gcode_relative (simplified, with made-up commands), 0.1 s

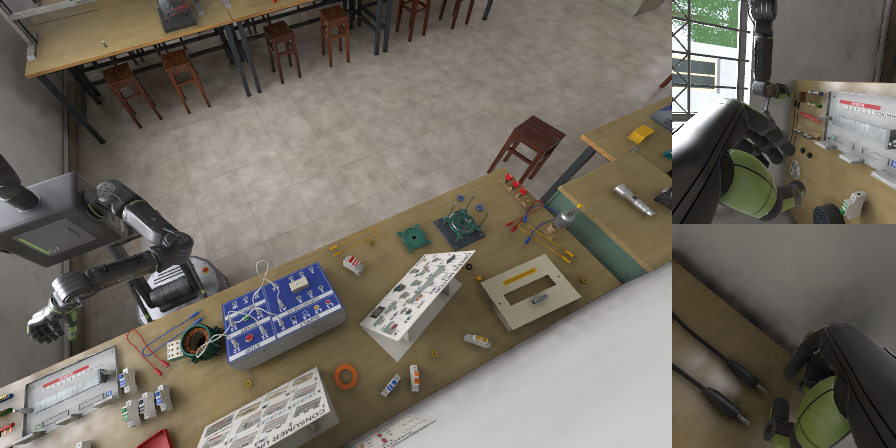R 436 -643 801, 2 1 -100, 9 -100 -1, 10, tips 17 29 106, 18 65 108, 6 44 74, -10 40 66, -22 39 60. L 469 27 1148, 47 -35 -81, 59 81 -1, 25, tips 15 -27 124, 21 -67 126, 4 -67 126, -13 -67 121, -27 -69 109. Base. Camera 971 684 2018, -48 19 -86, 43 90 -4

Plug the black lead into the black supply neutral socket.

T1 G91 G1 X-0.9 Y-0.8 Z-7.5 A0.0 B0.0 C0.0 S10.0
T2 G91 G1 X-1.0 Y-0.2 Z0.0 A0.0 B0.0 C0.0 S25.4
